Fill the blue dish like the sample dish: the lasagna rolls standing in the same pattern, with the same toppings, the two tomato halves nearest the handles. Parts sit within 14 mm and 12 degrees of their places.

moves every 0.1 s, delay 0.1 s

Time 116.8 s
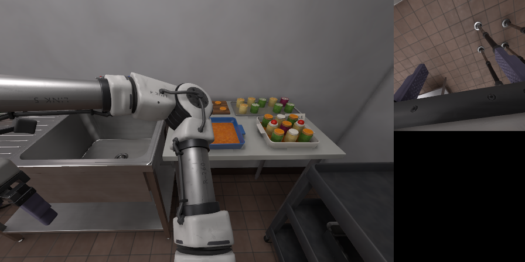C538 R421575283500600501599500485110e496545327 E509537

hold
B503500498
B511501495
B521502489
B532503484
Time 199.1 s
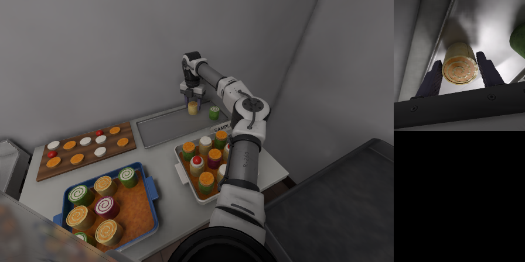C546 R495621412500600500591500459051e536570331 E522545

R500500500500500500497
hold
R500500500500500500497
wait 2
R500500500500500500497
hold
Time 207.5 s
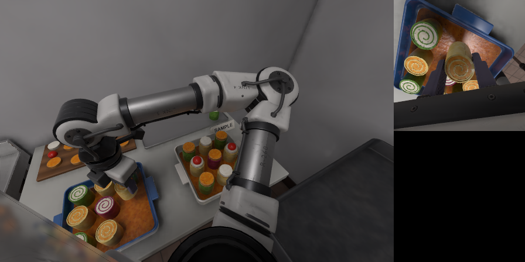C546 R452605298500600500591500459041e540549324 E522545

R500500500
R500502500
R500509500
R500518499
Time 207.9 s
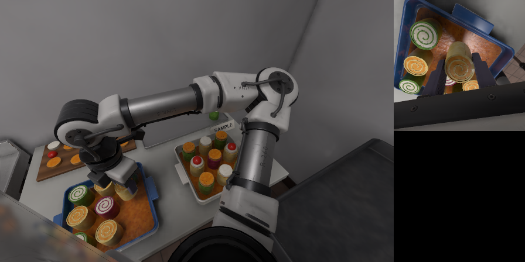C546 R452606298500600500591500459041e540549324 E522545

R499523499
R499524499
R500521499
R500517499
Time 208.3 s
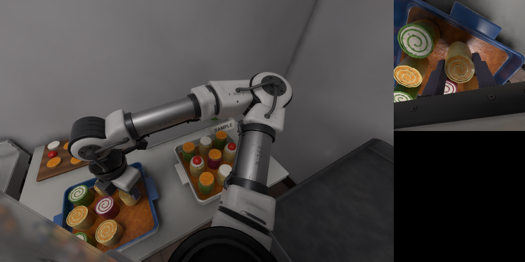C546 R452616298500600500591500459041e539552326 E522545

R500511500
R500507500
hold
R500501500
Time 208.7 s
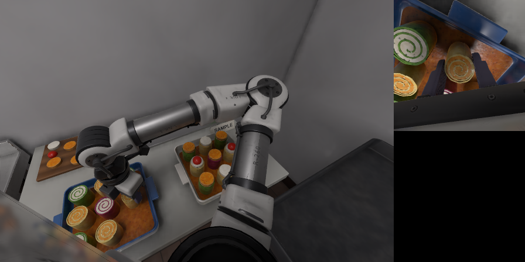C546 R452620298500600500591500459041e538554327 E522545

hold
hold
R500501500500500500525
hold
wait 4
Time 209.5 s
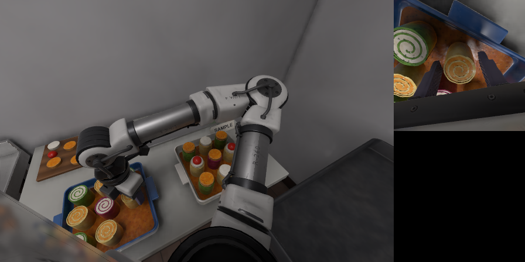C546 R452620298500600500591500459065e538554327 E522545

hold
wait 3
R500487500
R501473502
R504463507
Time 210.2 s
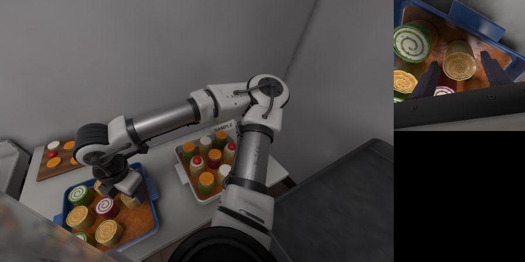C546 R452617298500600500591500459066e538554326 E522545

R510462515
R519472528
R527485539
R530494544
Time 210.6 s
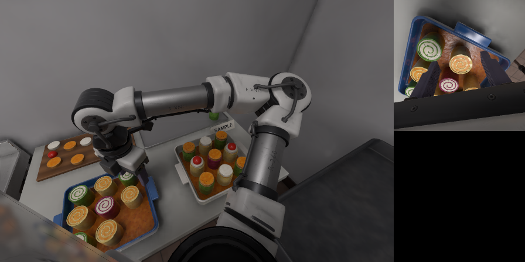C546 R458603307499600500591500459066e546551322 E522545

R530498545
R531499545
R531500545
R531501546
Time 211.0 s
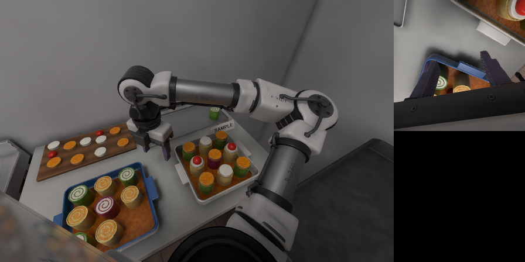C546 R471602326499600499591500459066e559557316 E522545

R531501545
R530501545e512493487
R530500545e509489488
R531500545
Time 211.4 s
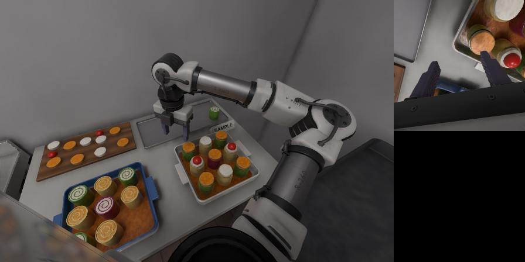C546 R484602345500600499591500459066e566560311 E522545

R531501545
R530501546
R530501545
R530501545501500499500
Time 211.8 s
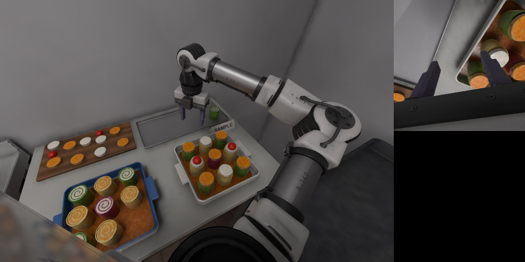C546 R497602365499600499591500459066e568560310 E522545

R530501545
R530502545
R529504545
R529508545
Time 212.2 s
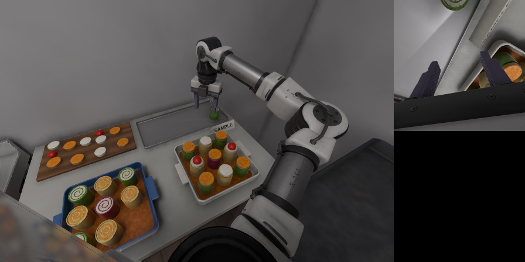C546 R511602384500600499591500459066e565562313 E522545

R527512542
R521518533
R513521522
R506515511
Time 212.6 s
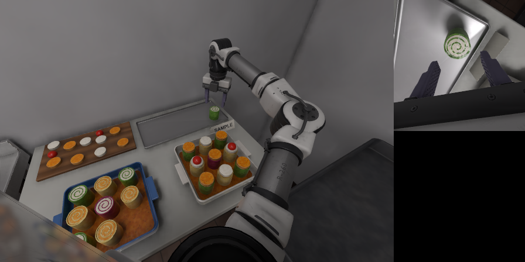C546 R521608400500600499591500459066e559565319 E522545

hold
hold
hold
R499509500500500500497
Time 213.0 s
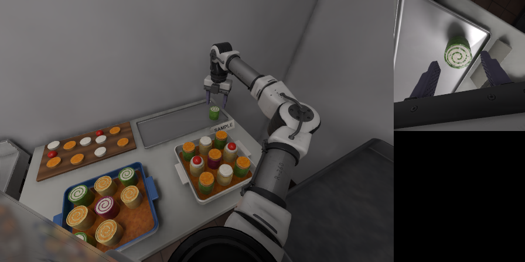C546 R522610402500600500591500459066e558567320 E522545

R498518500
R498522501
R499519501
R499515500500500500497
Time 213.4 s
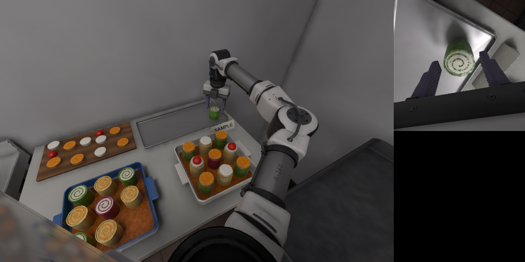C546 R522617402500600500591500459063e559570320 E522545

R499510500
R500505500500500500497
hold
R500500500500500500497
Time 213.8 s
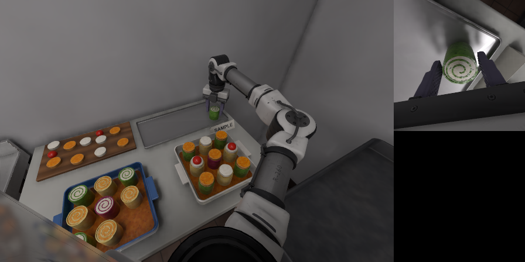C546 R521621402500600500591500459057e559572320 E522545

hold
R500500500500500500497
hold
R500500500500500500497
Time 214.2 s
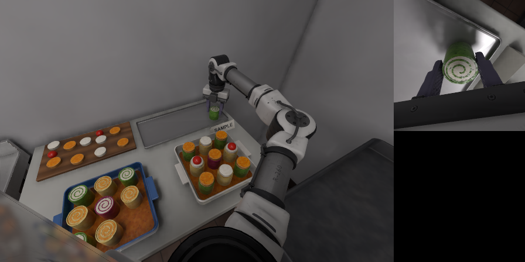C546 R521621402500600500591500459051e559572320 E522545

hold
R500500500500500500497
hold
hold
R500500500500500500497
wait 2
R500500500500500500497
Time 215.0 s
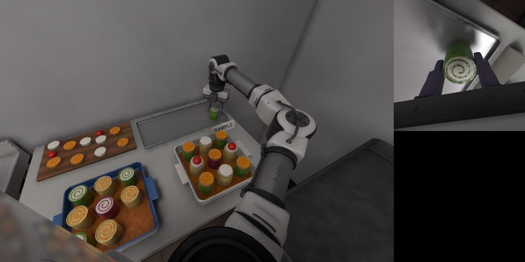C546 R521621402500600500591500459046e559572320 E522545

hold
hold
R500490500
R500479499500500500497
R499467495
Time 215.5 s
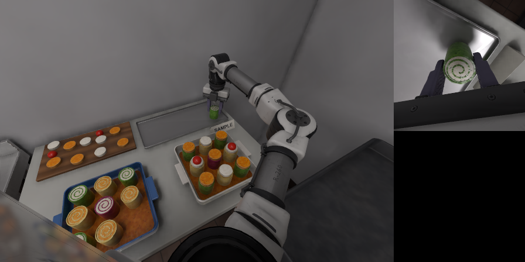C546 R521618402500600500591500459044e559571320 E522545

R498460489
R496462478
R493470468500500500497
R491481460
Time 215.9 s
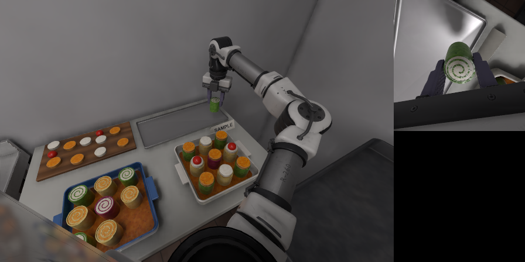C546 R520603395500600500591500459043e561564317 E522545

R490491456
R492501462
R494507472
R496507485
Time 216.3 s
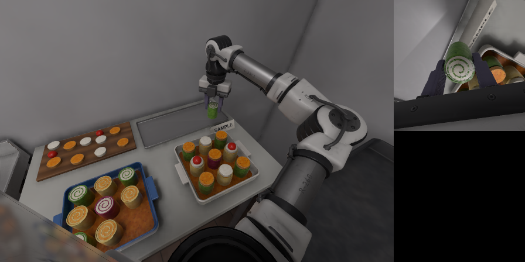C546 R517601379500600501591500459042e570561308 E522545

R498503495
R499500499500500501497
R500500500
hold
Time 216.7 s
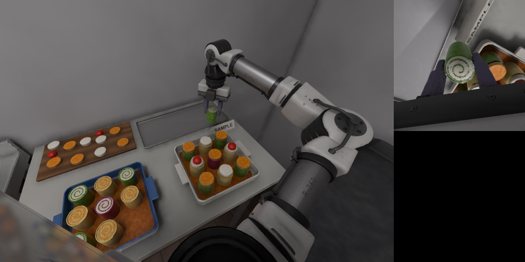C546 R516602376500600500591500459042e572562306 E522545

hold
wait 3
B497500504
B486499517
B472498534
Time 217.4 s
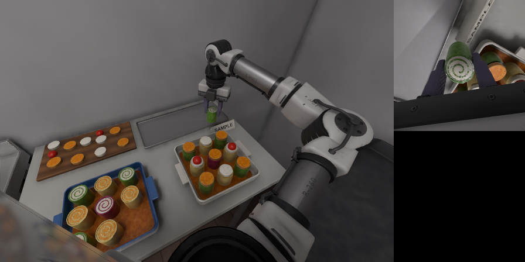C546 R516602376499600500591501459041e572562306 E522545

R498497498500500499500 B460497549
B452496559
B449496563
B452496559
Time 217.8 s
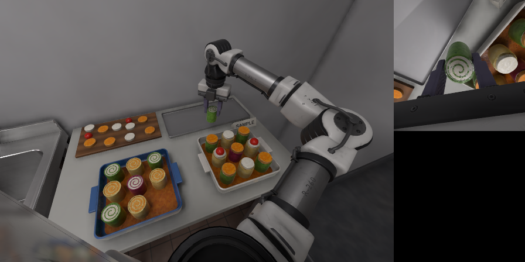C546 R516602376500600500591500459041e572562306 E522545

B460497549
B472498535
B486499518
hold
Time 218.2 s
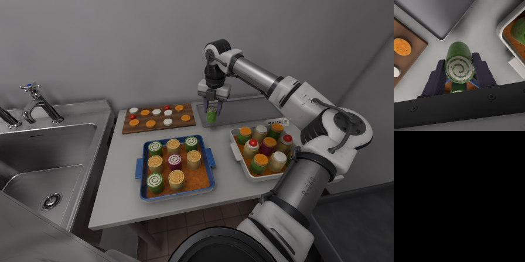C546 R516602376500600500591500459041e572562307 E522545

hold
hold
hold
hold
